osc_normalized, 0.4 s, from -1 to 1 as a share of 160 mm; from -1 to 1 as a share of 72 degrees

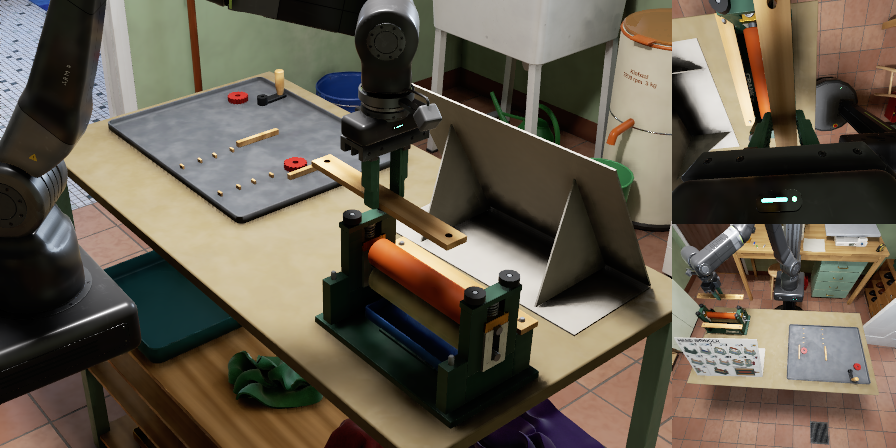R 421 -402 262, 0 0 -100, -100 -2 0, 33. Base. Camera -288 -1275 890, 50 70 -51, 81 -59 -1

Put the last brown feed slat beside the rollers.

[-0.089, -0.197, -0.492, 0.000, 0.000, 0.000, 1.00, 0.000, 0.000, 0.000]
